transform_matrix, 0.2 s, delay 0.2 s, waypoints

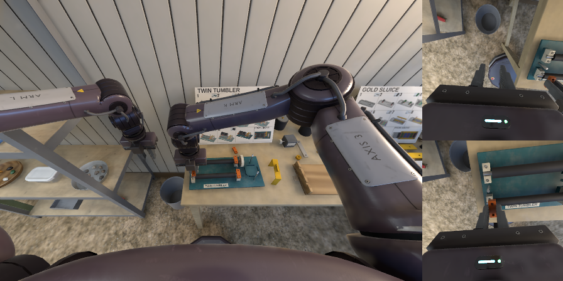R 413 75 99, 0 -1 -100, 5 -100 1, 15. L 458 260 137, 0 0 -100, 4 -100 0, 30. Base. Head 0 50. Camera 133 3 626, 64 0 -77, 0 -100 0
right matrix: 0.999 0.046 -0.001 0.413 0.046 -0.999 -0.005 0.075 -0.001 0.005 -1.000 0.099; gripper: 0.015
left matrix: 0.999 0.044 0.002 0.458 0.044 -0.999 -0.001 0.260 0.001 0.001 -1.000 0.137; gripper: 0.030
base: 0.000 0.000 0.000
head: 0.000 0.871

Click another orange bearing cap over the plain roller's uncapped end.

right matrix: 0.999 0.046 -0.002 0.409 0.046 -0.999 0.003 0.082 -0.002 -0.003 -1.000 0.099; gripper: 0.000
left matrix: 0.999 0.042 -0.003 0.458 0.042 -0.999 -0.005 0.260 -0.004 0.005 -1.000 0.137
head: 0.001 0.872
